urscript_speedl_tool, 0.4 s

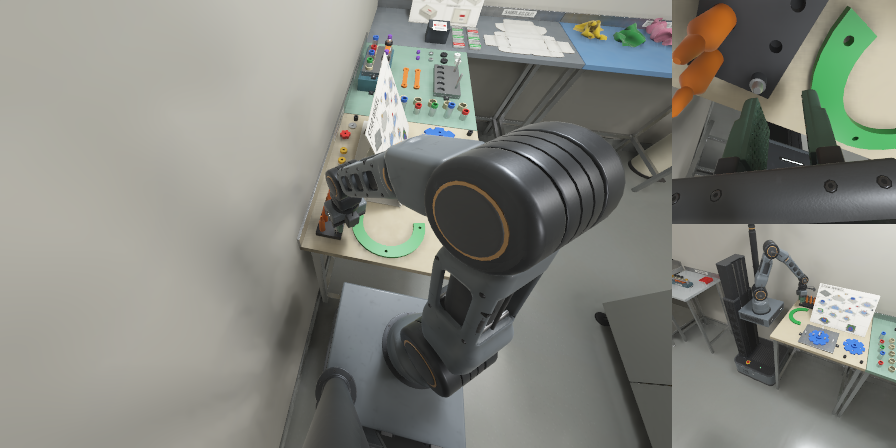R 25 569 331, 1 100 1, 89 -2 46, 31. Base. Head 12 60. Camera 641, 0 87 50, 100 0 0

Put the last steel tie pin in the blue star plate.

speedl(in_tool([0.004, -0.041, 0.014, 0.01, -0.02, -0.02]), a=5)
rq_move(172)
set_base([0.000, 0.000, 0.000])
set_head([0.00, 0.00])
